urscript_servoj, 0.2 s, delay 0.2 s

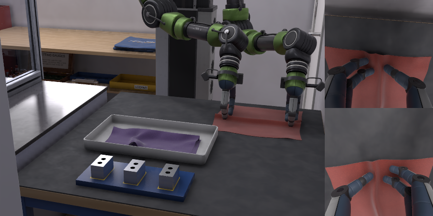R joints -60 31 57 -36 -71 -112, 431 269 16, -2 0 -100, -100 2 2, 27, tips 0 -21 143, 12 31 146, -12 15 144. L joints 40 0 101 26 -71 137, 436 468 16, -2 0 -100, 100 -2 -2, 25, tips 0 19 143, 12 -31 146, -12 -17 144. Torso joints 727. Base. Camera 1707 437 493, -90 -27 -34, -29 96 0
servoj([-1.0459, 0.5431, 0.9998, -0.6230, -1.2409, -1.9593]) # right
rq_move(201) # right
set_thumb([0.000, -0.021, 0.143]) # right
set_index([0.012, 0.031, 0.146]) # right
set_middle([-0.012, 0.015, 0.144]) # right
servoj([0.7064, 0.0006, 1.7566, 0.4510, -1.2472, 2.3860]) # left
rq_move(204) # left
set_thumb([0.000, 0.019, 0.143]) # left
set_index([0.012, -0.031, 0.146]) # left
set_middle([-0.012, -0.017, 0.144]) # left
set_torso([0.727])
set_base([0.000, 0.000, 0.0000])

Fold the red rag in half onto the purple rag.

servoj([-1.0449, 0.5427, 0.9916, -0.6314, -1.2297, -1.9517]) # right
rq_move(233) # right
set_thumb([0.000, -0.016, 0.142]) # right
set_index([0.012, 0.015, 0.144]) # right
set_middle([-0.012, 0.009, 0.143]) # right
servoj([0.7081, 0.0007, 1.7461, 0.4623, -1.2378, 2.3774]) # left
rq_move(233) # left
set_thumb([0.000, 0.014, 0.142]) # left
set_index([0.012, -0.016, 0.144]) # left
set_middle([-0.012, -0.012, 0.143]) # left
set_base([0.000, 0.000, -0.0006])
